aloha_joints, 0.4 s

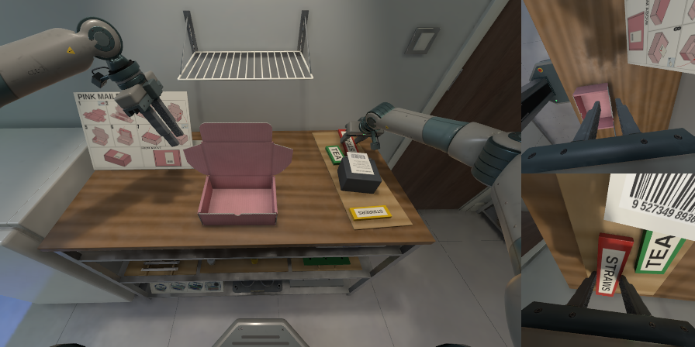R joints 81 41 -98 63 -111 45 37, 872 -408 33, 56 -3 -83, 6 100 0, 53. L joints 97 51 -85 98 -72 86 -42, 616 250 246, 0 -31 -95, 100 0 0, 36. Torso joints 683. Base. Head 0 47. Camera 136 0 607, 68 0 -73, 0 -100 0
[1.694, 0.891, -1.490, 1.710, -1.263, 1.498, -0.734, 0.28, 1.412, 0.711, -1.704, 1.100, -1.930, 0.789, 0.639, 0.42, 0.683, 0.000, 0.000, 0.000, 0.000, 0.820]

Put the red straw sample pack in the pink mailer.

[1.698, 0.891, -1.489, 1.710, -1.261, 1.501, -0.733, 0.28, 1.544, 0.870, -1.691, 1.418, -1.855, 0.886, 0.519, 0.37, 0.681, 0.000, 0.000, 0.000, 0.001, 0.820]
